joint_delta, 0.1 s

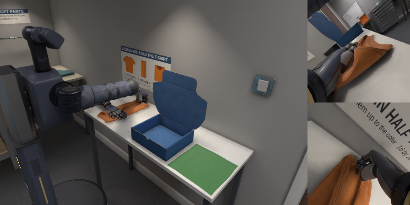R joints 86 7 -107 61 59 -55 71, 691 -1 833, 0 0 -100, 100 0 0, 0, tips 16 44 121, 20 58 124, 4 60 123, -13 60 122, -28 62 110. L joints 44 37 -72 94 113 -38 -70, 438 -12 769, -1 -47 -88, -1 88 -47, 29, tips 51 -105 74, 27 -144 97, 5 -154 102, -17 -145 98, -40 -123 85. Torso joints 644. Base. Camera -269 -1077 1549, 64 63 -44, 70 -71 1

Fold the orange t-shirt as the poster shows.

R496497500493504502494499t503522489i500487495m500494498r500498500l500498500 L488495505489506500478499t500500501i500500500m500501500r500500500l500500500 T499 B500500500
